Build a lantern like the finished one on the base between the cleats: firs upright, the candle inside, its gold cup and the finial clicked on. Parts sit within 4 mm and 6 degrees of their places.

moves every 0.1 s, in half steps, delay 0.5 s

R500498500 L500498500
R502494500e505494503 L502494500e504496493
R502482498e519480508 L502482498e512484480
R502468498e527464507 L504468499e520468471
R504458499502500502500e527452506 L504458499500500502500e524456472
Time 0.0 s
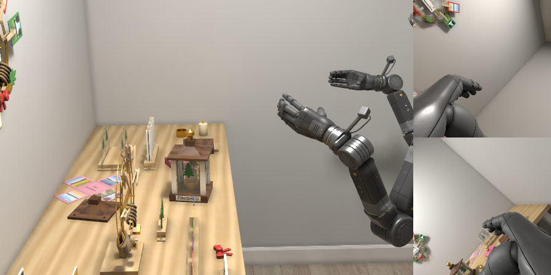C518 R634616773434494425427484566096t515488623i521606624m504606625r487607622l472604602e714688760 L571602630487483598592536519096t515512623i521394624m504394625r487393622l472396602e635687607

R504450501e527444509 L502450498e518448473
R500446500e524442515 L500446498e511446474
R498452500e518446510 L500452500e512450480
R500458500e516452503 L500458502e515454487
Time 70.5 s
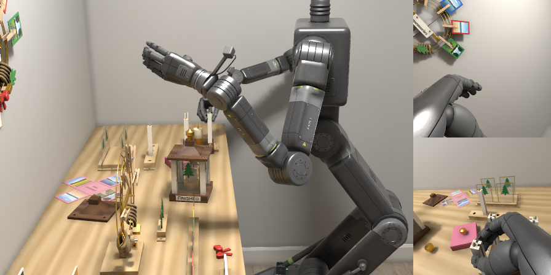C518 R502651764502567426400497495011t516533625i524560625m507559626r490543556l478542550e595607833 L476563632463482591584536541096t515512623i521394624m504394625r487393622l472396602e561643611

R498510500
R498518500500498500500
R500518500
R500512502t500514496i499494498m499493497
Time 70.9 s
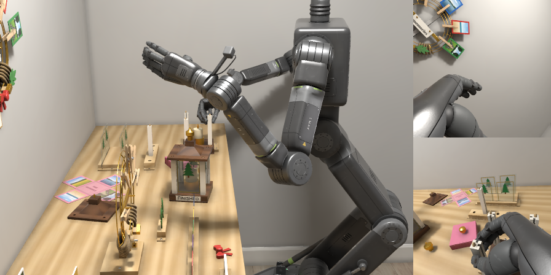C518 R502653764502567426400497495011t516533625i524560625m507559625r490543556l478542550e595608832 L476563632463482591584536541096t515512623i521394624m504394625r487393622l472396602e561643611

Rt500505499i500498499m500498499
Rt500499500i500501500m500501500
Rt500499500i500501500m500501500
Rt500498500i500502500m500502500
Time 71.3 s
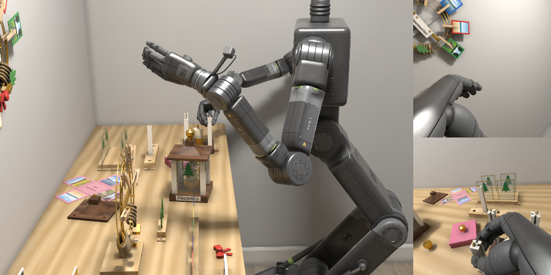C518 R502655763503567425400497494011t516533625i524560625m507559625r490543556l478542550e595610831 L476563632463482591584536541096t515512623i521394624m504394625r487393622l472396602e561643611

Rt500498500i500502500m500502500
Rt500495500i500505500m500506500r500499501l500499501
Rt499493499i500507500m500508500r500499502l500499503
Rr500499505l501498506
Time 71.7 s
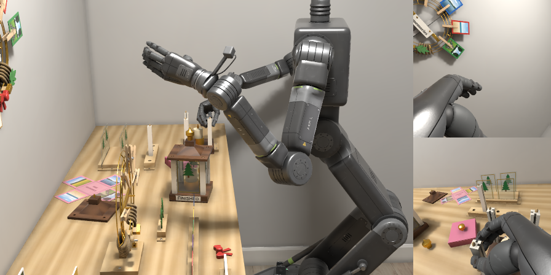C518 R502656764503567426400497494014t516532625i524561625m507560626r490543556l478542550e595610831 L476563631463482591584536541096t515512623i521394624m504394625r487393622l472396602e561643611

Rm499503500r500499504
Rt500499500r500499507
Rl500500502
Rr500499504l500500502
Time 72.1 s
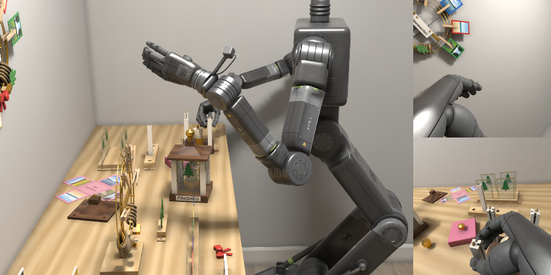C518 R502657764503567426400497494022t516528625i524565625m507565626r490542556l478541551e595610831 L476563632463482591584536541096t515512623i521394624m504394625r487393622l472396602e561643611

Rr500500502
Rl500500502
hold
hold
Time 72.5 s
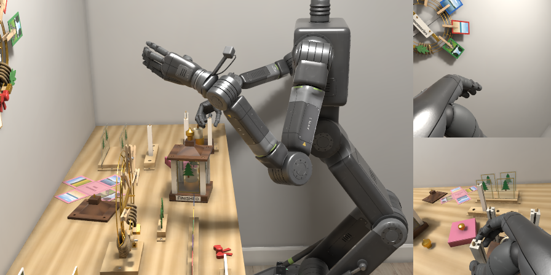C518 R502657764503567426400497494030t515524624i524569625m506569626r490541562l479539556e595610831 L476563632463482591584536541096t515512623i521394624m504394625r487393622l472396602e561643611

R500486500
R500470500
R498450500
R496436499500504500500
R485440493500514500500
R474454487500526498500
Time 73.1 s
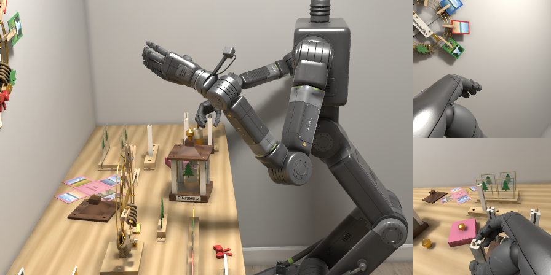C518 R502656764503567425400497494030t515524624i524569625m506569626r490541566l478539559e595610831 L476563632463482591584536541096t515512623i521394624m504394625r487393622l472396602e561643611

R467468481500534498500
R464476478498538500500
R463484480498538500500
R463488482500538500500
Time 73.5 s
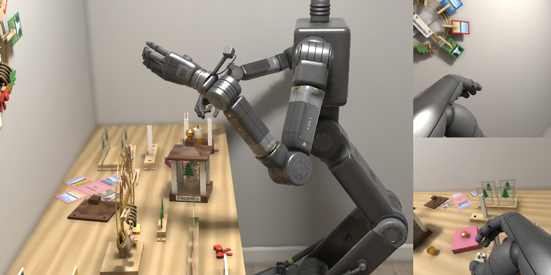C518 R501645763501567426400497496030t515524624i524569625m506569626r490541566l478539559e595605834 L476563632463482591584536541096t515512623i521394624m504394625r487393622l472396602e561643611

R463490482500540500500
R461492482500540500500m500501500
R461494482500538500500
R461496480500538500500
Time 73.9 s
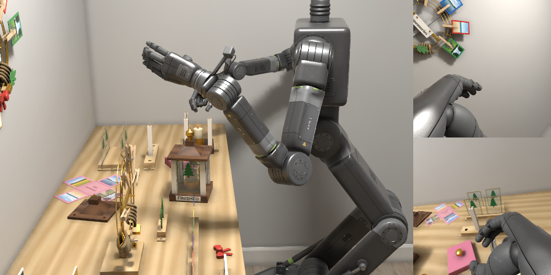C518 R495639760485567427402498518030t515524624i524569625m506569626r490541566l478539559e592607833 L476563632463482591584536541096t515512623i521394624m504394625r487393622l472396602e561643611

R463496480500538500500
R463496480500538500500e452550423
R463500480500538500500e452540423
R463500480500538500500e451534419
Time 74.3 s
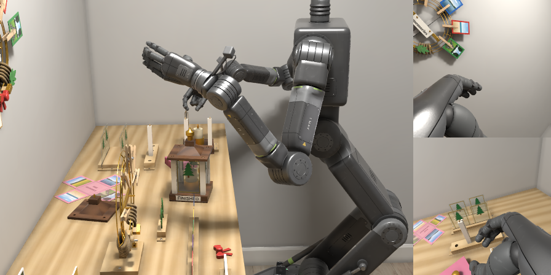C518 R485637756463566435412498548031t515524624i524569625m506570626r490541566l478539559e588624822 L476563631463482591584536541096t515512623i521394624m504394625r487393622l472396602e561643611

R464502478500538500500e451530417
R462502478500538500500i499501500e451522417
R461504480500538500500e451514417
R463504480500538500500e452504425
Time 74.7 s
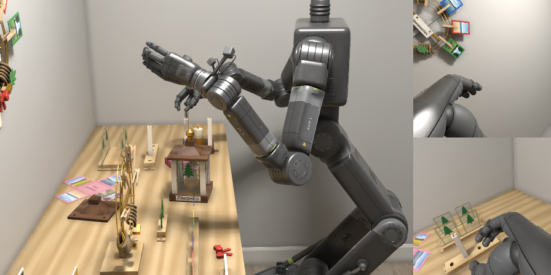C518 R476636752446566448429499571031t515524624i524569625m506570626r490541566l478539559e578637806 L476563631463482591584536541096t515512623i521394624m504394625r487393622l472396602e561643611

R464508478498538500500e444490442
R461512480498536500500e444482446
R461518482500536500500e451484437
R465522481500536500500e459486431
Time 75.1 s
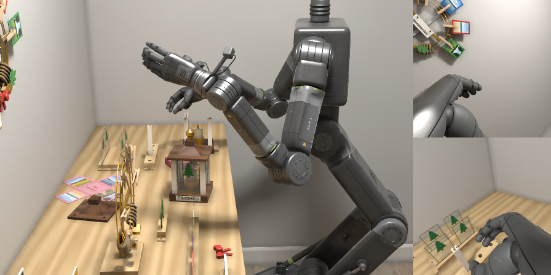C518 R467637748434566465452499588031t515524624i524570625m506570626r490541566l478539559e568643788 L476564631463482591584536541096t515512623i521394624m504394625r487393622l472396602e561643611

R475524485500526502500
R485522493500514502500
R496514499500506500500
hold
